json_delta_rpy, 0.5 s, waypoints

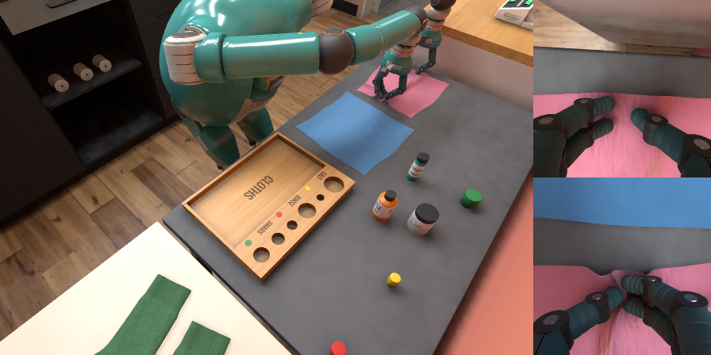R 404 267 16, 0 0 -100, -100 -1 0, 0, tips 0 -7 143, 12 7 145, -12 7 145. L 404 462 18, 0 1 -100, 100 0 0, 15, tips 0 17 146, 12 -15 147, -12 -15 147. Base. Camera 686 -612 654, -41 46 -79, 74 67 1

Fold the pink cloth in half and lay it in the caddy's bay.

{"right": {"position": {"x": -5.4, "y": 1.5, "z": -1.1}, "rotation": {"roll": -0.1, "pitch": 0.0, "yaw": -0.1}, "thumb": {"thumb_x": 0.0, "thumb_y": 10.0, "thumb_z": -5.0}, "index": {"index_x": 0.0, "index_y": -8.0, "index_z": -3.0}, "middle": {"middle_x": 0.0, "middle_y": -8.0, "middle_z": -3.0}}, "left": {"position": {"x": -6.0, "y": 1.7, "z": -4.1}, "rotation": {"roll": 0.0, "pitch": 0.1, "yaw": 0.0}, "grip": 0.00, "thumb": {"thumb_x": 0.0, "thumb_y": -8.4, "thumb_z": -0.3}, "index": {"index_x": 0.0, "index_y": 7.0, "index_z": -0.1}, "middle": {"middle_x": 0.0, "middle_y": 7.0, "middle_z": 0.0}}}
